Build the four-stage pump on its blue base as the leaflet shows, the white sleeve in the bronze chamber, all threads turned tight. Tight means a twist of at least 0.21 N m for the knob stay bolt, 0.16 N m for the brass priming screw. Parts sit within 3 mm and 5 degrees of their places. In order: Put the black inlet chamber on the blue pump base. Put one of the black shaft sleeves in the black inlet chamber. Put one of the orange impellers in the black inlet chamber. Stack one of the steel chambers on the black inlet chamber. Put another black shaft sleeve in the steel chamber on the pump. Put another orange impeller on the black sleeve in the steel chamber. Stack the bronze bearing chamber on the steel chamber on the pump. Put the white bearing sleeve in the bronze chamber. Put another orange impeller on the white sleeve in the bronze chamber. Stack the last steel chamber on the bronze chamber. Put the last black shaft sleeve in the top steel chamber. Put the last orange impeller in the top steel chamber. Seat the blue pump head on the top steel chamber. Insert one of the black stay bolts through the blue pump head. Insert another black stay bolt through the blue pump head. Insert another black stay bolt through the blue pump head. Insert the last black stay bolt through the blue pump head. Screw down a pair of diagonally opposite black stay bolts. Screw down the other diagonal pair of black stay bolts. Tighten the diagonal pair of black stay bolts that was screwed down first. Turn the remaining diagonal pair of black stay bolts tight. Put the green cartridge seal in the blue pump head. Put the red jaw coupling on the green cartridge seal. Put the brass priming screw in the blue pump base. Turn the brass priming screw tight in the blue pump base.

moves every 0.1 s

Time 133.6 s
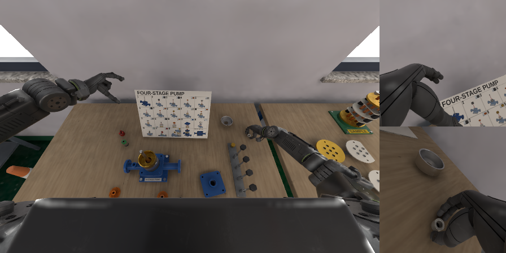C557 R595679352495600498473500596026t513520604i520559605m505559605r492534555l483533550e605595269 L428584349550581530501534406081t513510603i520412604m505411605r492466555l482467550e371554248 E500557

hold
Rt500505500i500495500m500495500
Rt500504500i500495500m500495500
Rt500504500i500495500m500495500
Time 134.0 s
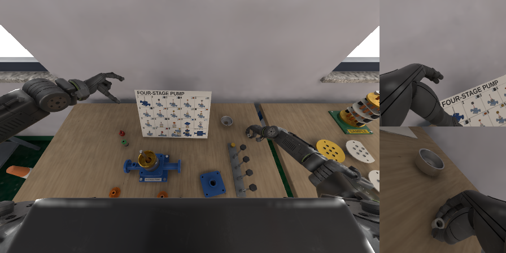C557 R595679352495600498473500596016t513525605i520553605m505553606r492534555l483533550e605595269 L428584349550581530501534406081t513510603i520412604m505411605r492466555l482467550e371554248 E500557

Rt500499500m500500499
Rt500505499i499499500m500498499l500500499
Ri499500499r500500498l500500498
Rt500507498i500499499m500497499
